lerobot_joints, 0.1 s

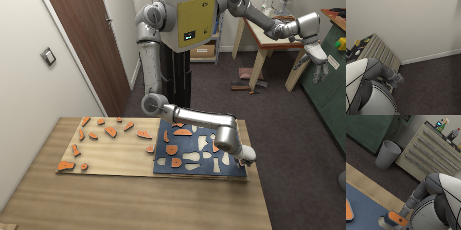R joints 38 28 -38 82 55 -59 -18, 700 -130 938, 0 0 -100, 57 82 0, 5, tips 16 35 134, 17 65 135, 7 48 69, -11 46 61. L joints 22 54 -16 129 40 -91 46, 582 341 1162, 0 0 -100, -100 0 0, 104, tips 9 10 133, 25 -112 135, 6 -113 135, -11 -113 131. Torso joints 915. Base. Camera 892 -568 1737, -58 30 -75, 51 86 -6
{"right_j1.pos": 37.5, "right_j2.pos": 27.7, "right_j3.pos": -38.0, "right_j4.pos": 81.6, "right_j5.pos": 55.2, "right_j6.pos": -59.5, "right_j7.pos": -18.5, "right_grip.pos": 5, "right_thumb_x.pos": 16.1, "right_thumb_y.pos": 35.4, "right_thumb_z.pos": 133.6, "right_index_x.pos": 16.8, "right_index_y.pos": 65.2, "right_index_z.pos": 135.2, "right_middle_x.pos": 7.4, "right_middle_y.pos": 48.3, "right_middle_z.pos": 69.0, "right_ring_x.pos": -10.5, "right_ring_y.pos": 46.0, "right_ring_z.pos": 61.3, "left_j1.pos": 22.4, "left_j2.pos": 54.0, "left_j3.pos": -16.5, "left_j4.pos": 129.1, "left_j5.pos": 40.0, "left_j6.pos": -91.1, "left_j7.pos": 45.7, "left_grip.pos": 100, "left_thumb_x.pos": 8.8, "left_thumb_y.pos": 9.9, "left_thumb_z.pos": 133.1, "left_index_x.pos": 24.9, "left_index_y.pos": -112.5, "left_index_z.pos": 134.8, "left_middle_x.pos": 6.5, "left_middle_y.pos": -112.5, "left_middle_z.pos": 135.3, "left_ring_x.pos": -11.4, "left_ring_y.pos": -113.3, "left_ring_z.pos": 131.3, "t1.pos": 915.4, "forward.pos": 0.0, "left.pos": 0.0, "turn_left.pos": 0.0}

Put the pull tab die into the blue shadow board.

{"right_j1.pos": 37.4, "right_j2.pos": 27.7, "right_j3.pos": -37.8, "right_j4.pos": 81.5, "right_j5.pos": 55.7, "right_j6.pos": -59.3, "right_j7.pos": -18.8, "right_grip.pos": 0, "right_thumb_x.pos": 15.9, "right_thumb_y.pos": 41.4, "right_thumb_z.pos": 131.7, "right_index_x.pos": 17.6, "right_index_y.pos": 59.4, "right_index_z.pos": 133.5, "right_middle_x.pos": 7.3, "right_middle_y.pos": 48.4, "right_middle_z.pos": 68.9, "right_ring_x.pos": -10.5, "right_ring_y.pos": 46.1, "right_ring_z.pos": 61.3, "left_j1.pos": 22.4, "left_j2.pos": 54.0, "left_j3.pos": -16.5, "left_j4.pos": 129.1, "left_j5.pos": 40.0, "left_j6.pos": -91.1, "left_j7.pos": 45.7, "left_grip.pos": 100, "left_thumb_x.pos": 8.8, "left_thumb_y.pos": 9.9, "left_thumb_z.pos": 133.1, "left_index_x.pos": 24.9, "left_index_y.pos": -112.5, "left_index_z.pos": 134.8, "left_middle_x.pos": 6.5, "left_middle_y.pos": -112.5, "left_middle_z.pos": 135.3, "left_ring_x.pos": -11.4, "left_ring_y.pos": -113.3, "left_ring_z.pos": 131.3, "t1.pos": 915.4, "forward.pos": 0.0, "left.pos": 0.0, "turn_left.pos": 0.0}
